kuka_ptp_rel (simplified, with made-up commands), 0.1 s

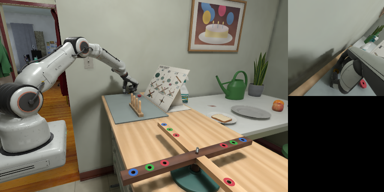R joints -42 51 62 -27 36 31, 690 556 9, -4 13 -99, 96 28 0, 7, tips 25 45 155, 26 84 157, 9 62 94, -14 58 84, -30 58 75. Torso joints 471. Base. Camera 247 -666 367, 42 86 -28, 90 -43 1

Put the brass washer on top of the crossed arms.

PTP_REL {A1 0.37, A2 -1.34, A3 1.20, A4 0.16, A5 0.20, A6 -0.34}
GRIP(0.0)
